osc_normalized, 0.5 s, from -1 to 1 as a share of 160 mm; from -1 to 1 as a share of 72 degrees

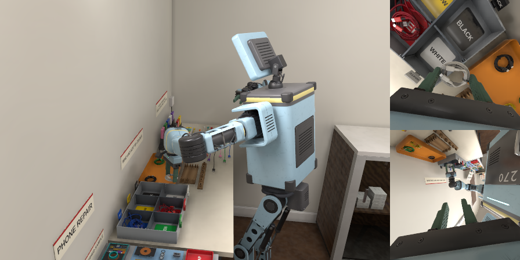R 345 -202 354, -10 98 -19, -99 -12 -9, 31. L 326 421 102, 2 5 -100, 93 -37 0, 68. Base. Camera -604 1448 872, 57 -74 -35, -78 -62 3

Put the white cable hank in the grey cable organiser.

[0.000, 0.000, 0.000, 0.000, 0.000, 0.000, 0.44, -0.286, 0.204, -0.022, 0.000, 0.001, 0.113, -0.14, 0.000, 0.000, 0.000]
